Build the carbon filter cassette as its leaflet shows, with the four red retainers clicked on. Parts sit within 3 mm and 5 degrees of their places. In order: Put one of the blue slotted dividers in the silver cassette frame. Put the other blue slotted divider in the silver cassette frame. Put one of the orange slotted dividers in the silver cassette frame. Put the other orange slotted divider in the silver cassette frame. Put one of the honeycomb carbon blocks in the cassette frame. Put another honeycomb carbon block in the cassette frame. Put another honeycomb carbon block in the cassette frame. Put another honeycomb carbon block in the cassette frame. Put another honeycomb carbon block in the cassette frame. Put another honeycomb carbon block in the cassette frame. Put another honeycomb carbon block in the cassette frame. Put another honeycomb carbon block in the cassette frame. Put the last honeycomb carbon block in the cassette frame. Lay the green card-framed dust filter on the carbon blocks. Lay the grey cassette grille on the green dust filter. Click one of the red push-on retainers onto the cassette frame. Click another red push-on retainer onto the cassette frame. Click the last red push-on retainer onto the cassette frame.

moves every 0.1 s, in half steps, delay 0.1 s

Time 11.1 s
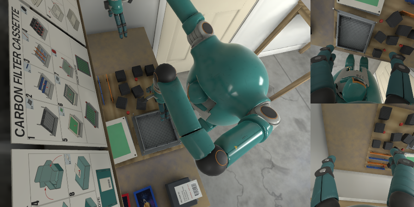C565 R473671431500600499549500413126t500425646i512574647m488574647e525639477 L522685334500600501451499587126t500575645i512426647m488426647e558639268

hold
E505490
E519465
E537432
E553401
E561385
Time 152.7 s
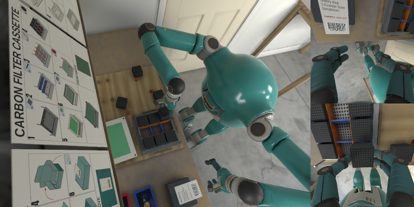C565 R540726340497600491469508595049t500467645i512533646m488533647e510666414 L582705264485594531473466590067t500543645i512458647m488458647e665650238

R500510500
R501508498498502499500
R501508498
R500508500
R501508503
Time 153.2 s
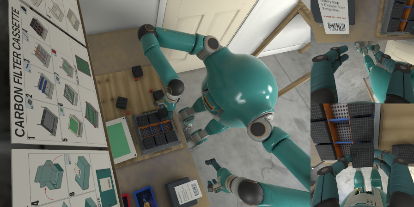C565 R541728339498599490470509595049t500467645i512533646m488533647e510667414 L582705264485594531473466590067t500543645i512458647m488458647e665650238

R503506504501498498500
R501506503
R500506500503500499500
R499506497504500497500
R499506497504500497500
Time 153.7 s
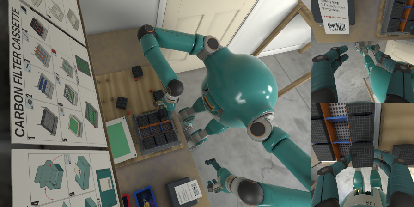C565 R541730340498600491469508595049t500467645i512533646m488533647e510668413 L582705264485594531473466590067t500543645i512458647m488458647e665650238

R499508497506500497500
R497508496506500497500
R497508496506500497500
R499508497506500497500
R499508497
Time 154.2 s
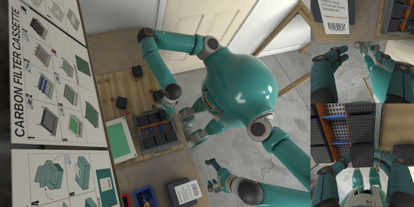C565 R540732339502600496469504595049t500467645i512533646m488533647e509670411 L582705264485594531473466590067t500543645i512458647m488458647e665650238

R498508499
R500510500
R500510500
R500508500
R500508500503500499500
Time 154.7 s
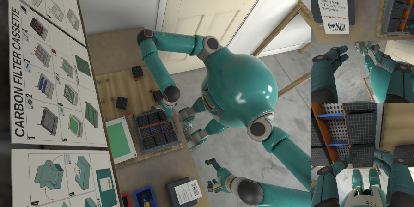C565 R540735339502600498469503595049t500467645i512533646m488533647e509671409 L582705264485594531473466590067t500543645i512458647m488458647e665650238

R500508500
R498506499
R500504500
hold
hold
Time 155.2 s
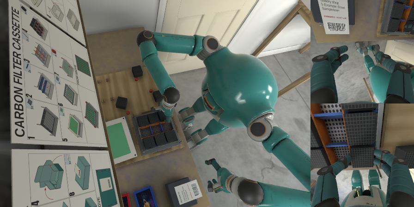C565 R540736339503600499469502595049t500467645i512533646m488533646e509672409 L582705264485594531473466590067t500543645i512458647m488458647e665650238

R500502500t500507499i500495499m500494499
Rt500501500i500500501m500500501
Rt500499500i500502500m500502500
Rt500498500i500503500m500503500
Rt500497500i500504500m500504500
Rt500492500i500508500m500508500
Ri500509500m500509500
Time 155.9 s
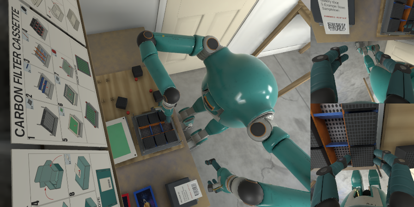C565 R540736339503600499469502595054t500464646i512535646m488535646e509672409 L582705264485594531473466590067t500543645i512458647m488458647e665650238

Rt500495500
Rt500499500i500502500m500502500
Ri500499500m500499500
R500488500
R500470500
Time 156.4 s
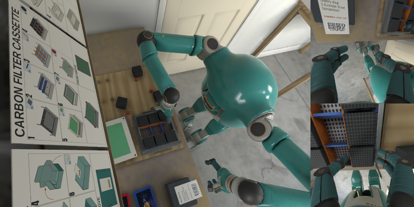C565 R540737339503600499469502595068t500457646i512543646m488543647e509672409 L582705264485594531473466590067t500543645i512458647m488458647e665650238

R496452507500504500500e505464512
R489438519500512500500e505458528
R481448535500522500500
R475476550500530500500
R471496557500534500500
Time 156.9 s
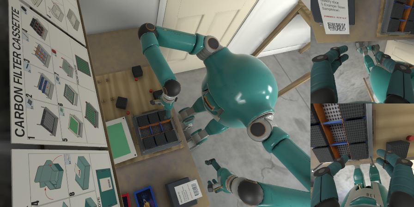C565 R538725343502600499478502597067t500457646i512542646m488542647e510665415 L582705264485594531473466590067t500543645i512458647m488458647e665651238

R470504559500536500500
R468504558503536499500
R468504558503536499500
R470506559500536500500
R470504559500536500500
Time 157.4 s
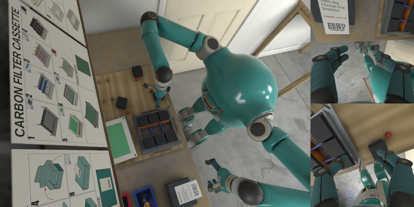C565 R529725359502600499511501599067t500457646i512542646m488542647e513665433 L582705264485594531473466590067t500543645i512458647m488458647e665651238

R470504559502534501500e526492562
R470504559502534501500e528492561
R471504557500536500500e531494560
R470504559500536500500
R470504559502536501500
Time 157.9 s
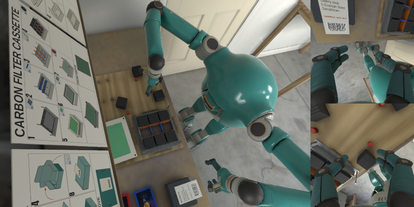C565 R521726375501600498543501590067t500457646i512542646m488542647e520663451 L582705264485594531473466590067t500543645i512458647m488458647e665650238

R468504558502536501500
R468504558501536498500
R470504559501536498500
R470504559502536501500
R470504559502534501500
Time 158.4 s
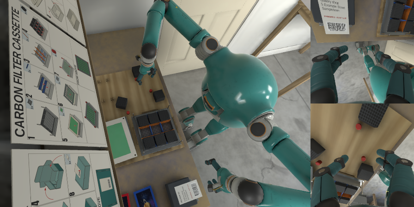C565 R512727391501600499571500570067t500457646i512542646m488542647e529663464 L582705264485594531473466590067t500543645i512458647m488458647e665650238

R470506559500534500500
R470506559500536500500
R471510557502534501500
R471516553502528501500
R476522544502520501500
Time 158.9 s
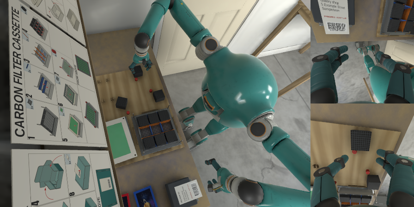C565 R504729406501600499590500544067t500457646i512542646m488542647e538662473 L582705264485594531473466590067t500543645i512458647m488458647e665650238

R485522528500510500500
R494514515
R497506505
hold
hold
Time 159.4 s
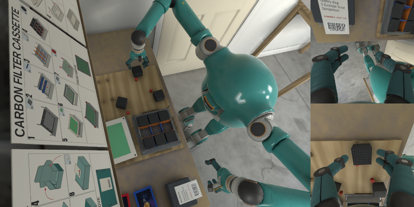C565 R500733413501600499594500535067t500457646i512542646m488542647e541662475 L582705264485594531473466590067t500543645i512458647m488458647e665650238

hold
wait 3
R503512495t500505500i500495500m500495500
R503524490
R502524492t500505500i500495500m500495500
R501516494t500505500i500495500m500495500
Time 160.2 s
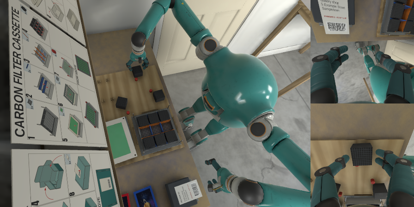C565 R500736412501600500594499535061t500461646i512539646m488539647e540663475 L582705264485594531473466590067t500543645i512458647m488458647e665650238

R502510496t500505500i500495500m500495500
Rt500505500i500495500m500495500
Rt500500499i500495500m500495500
Rt500503499i500499500m500498500
Rt500509498i500496499m500495499
R500496500t500515497i500492498m500492498
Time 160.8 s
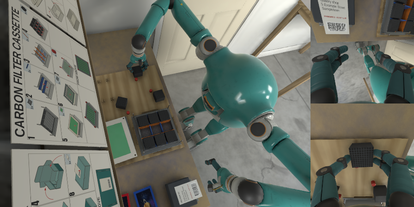C565 R501738411501600500594499535052t500464645i512533647m488533647e539664474 L582705264485594531473466590067t500543645i512458647m488458647e665650238

R500480500t500515497i500491498m500491498
R500460500i500490498m500489498
R501434498i500489498
R503418490
R508432461
